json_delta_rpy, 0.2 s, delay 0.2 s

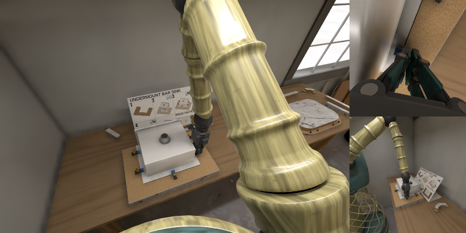R 569 -315 920, 0 0 -100, 11 -99 0, 3. Base. Head -19 41. Camera 130 -27 1609, 71 -24 -66, -32 -95 0

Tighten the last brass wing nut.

{"arm": {"position": {"x": 0.7, "y": 0.1, "z": -0.2}, "rotation": {"roll": 0.0, "pitch": 0.3, "yaw": -0.1}, "grip": 0.13}}
